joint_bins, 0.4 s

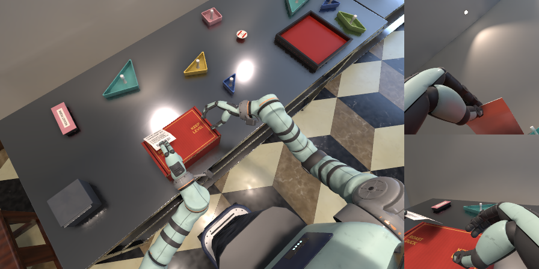R joints 22 22 -2 115 73 -77 61, 495 -125 164, 12 78 -61, 98 -1 19, 34, tips 12 16 105, 18 62 105, 4 63 105. L joints 38 29 -59 112 -31 -81 116, 514 38 179, 91 -16 -37, -39 -9 -92, 0, tips 11 -33 104, 15 -40 104, 4 -44 104. Torso joints 367. Base. Camera 255 93 826, 30 -24 -92, -63 -77 -1

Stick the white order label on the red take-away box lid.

128 128 128 128 128 128 128 108 128 128 128 128 128 128 128 128 128 133 94 117 97 112 120 138 0 129 128 128 128 129 128 128 127 128 128 128 128 128
